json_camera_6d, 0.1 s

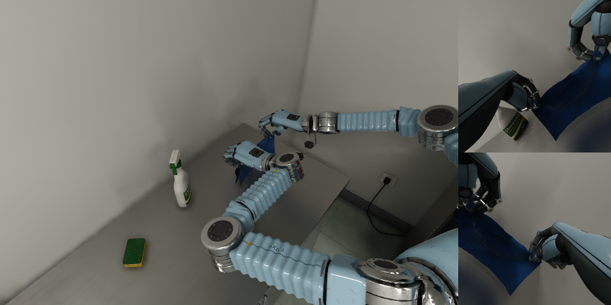R 156 -70 1094, -19 58 79, -80 -56 21, 0, tips 17 84 124, 25 97 126, 7 95 126, -10 64 58, -22 63 51. L 42 31 999, -16 55 82, 69 65 -30, 0, tips 16 -85 123, 25 -97 126, 6 -98 126, -11 -95 122, -27 -98 106. Camera 873, -3 -70 -71
{"right": {"position": [0.156, -0.070, 1.094], "rotation": [-0.565, 0.596, -0.570, -0.803, -0.557, 0.214], "gripper": 0.000, "thumb": [0.017, 0.084, 0.124], "index": [0.025, 0.097, 0.126], "middle": [0.007, 0.095, 0.126], "ring": [-0.010, 0.064, 0.058], "little": [-0.022, 0.063, 0.051]}, "left": {"position": [0.042, 0.031, 0.999], "rotation": [0.703, -0.524, 0.481, 0.694, 0.653, -0.302], "gripper": 0.000, "thumb": [0.016, -0.085, 0.123], "index": [0.025, -0.097, 0.126], "middle": [0.006, -0.098, 0.126], "ring": [-0.011, -0.095, 0.122], "little": [-0.027, -0.098, 0.106]}}

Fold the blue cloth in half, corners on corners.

{"right": {"position": [0.156, -0.070, 1.095], "rotation": [-0.565, 0.597, -0.570, -0.803, -0.557, 0.214], "gripper": 0.000, "thumb": [0.018, 0.097, 0.118], "index": [0.024, 0.088, 0.124], "middle": [0.006, 0.088, 0.123], "ring": [-0.010, 0.064, 0.058], "little": [-0.021, 0.062, 0.051]}, "left": {"position": [0.042, 0.031, 0.999], "rotation": [0.703, -0.524, 0.482, 0.694, 0.654, -0.302], "gripper": 0.000, "thumb": [0.018, -0.095, 0.118], "index": [0.023, -0.087, 0.124], "middle": [0.006, -0.094, 0.125], "ring": [-0.011, -0.096, 0.122], "little": [-0.027, -0.099, 0.106]}}
